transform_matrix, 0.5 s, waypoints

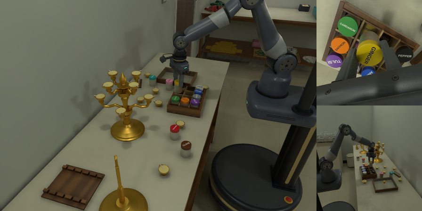R 537 144 140, 0 0 -100, 70 -71 0, 41. Base. Camera 321 1194 729, 24 -79 -57, -96 -30 0
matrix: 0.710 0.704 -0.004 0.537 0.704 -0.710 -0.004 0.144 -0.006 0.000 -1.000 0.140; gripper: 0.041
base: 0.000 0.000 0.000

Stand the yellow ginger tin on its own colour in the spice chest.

matrix: 0.710 0.704 -0.005 0.538 0.704 -0.710 -0.004 0.145 -0.006 -0.001 -1.000 0.078; gripper: 0.033
